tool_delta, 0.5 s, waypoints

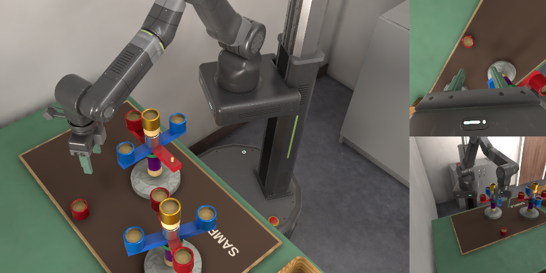R -271 927 793, 1 100 0, 15 0 99, 60. Base. Camera 1147, 2 73 69, 100 -2 0

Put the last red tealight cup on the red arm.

R557460632501500513505 B500500500
